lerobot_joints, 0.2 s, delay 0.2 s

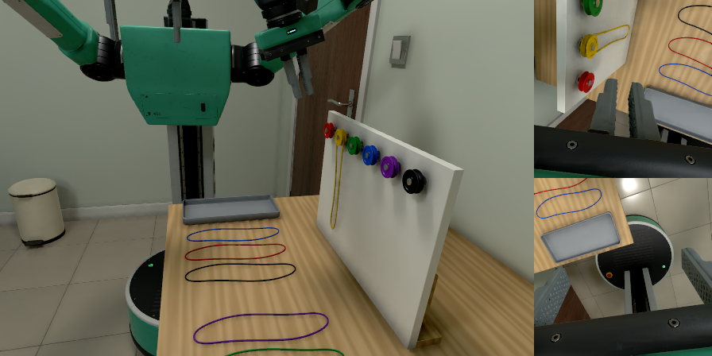R joints 125 18 -93 92 -56 97 -105, 501 -4 1250, 0 0 -100, 0 -100 0, 110. L joints 132 36 -124 92 -70 99 -129, 599 300 1164, -5 34 -94, 13 -93 -34, 12. Torso joints 620. Camera 1243 168 1241, -92 10 -37, 9 99 4
{"right_j1.pos": 125.3, "right_j2.pos": 17.8, "right_j3.pos": -92.5, "right_j4.pos": 91.5, "right_j5.pos": -56.2, "right_j6.pos": 97.2, "right_j7.pos": -104.8, "right_grip.pos": 100, "left_j1.pos": 131.9, "left_j2.pos": 36.1, "left_j3.pos": -124.4, "left_j4.pos": 91.9, "left_j5.pos": -70.0, "left_j6.pos": 99.1, "left_j7.pos": -128.7, "left_grip.pos": 11, "t1.pos": 619.6}

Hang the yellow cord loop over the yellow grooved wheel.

{"right_j1.pos": 125.3, "right_j2.pos": 17.8, "right_j3.pos": -92.5, "right_j4.pos": 91.6, "right_j5.pos": -56.2, "right_j6.pos": 97.2, "right_j7.pos": -104.8, "right_grip.pos": 100, "left_j1.pos": 131.7, "left_j2.pos": 35.1, "left_j3.pos": -123.8, "left_j4.pos": 91.3, "left_j5.pos": -69.5, "left_j6.pos": 99.4, "left_j7.pos": -128.3, "left_grip.pos": 11, "t1.pos": 619.6}
